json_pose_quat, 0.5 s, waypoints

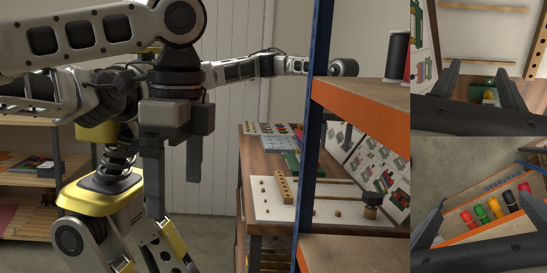R 291 -392 221, 0 0 -100, 0 100 0, 110. L 493 246 139, -1 0 -100, -100 -10 1, 51. Base. Camera 464 -788 399, -31 92 -24, 94 33 2
{"right": {"position": [0.291, -0.392, 0.221], "rotation": [0.000, 0.000, 1.000, 0.000], "gripper": 0.110}, "left": {"position": [0.493, 0.246, 0.139], "rotation": [0.001, 0.740, -0.672, -0.003], "gripper": 0.051}, "base": [0.000, 0.000, 0.000]}

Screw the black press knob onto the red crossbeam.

{"right": {"position": [0.291, -0.391, 0.221]}, "left": {"position": [0.546, 0.155, 0.114], "rotation": [0.000, 0.934, -0.357, -0.001], "gripper": 0.055}}
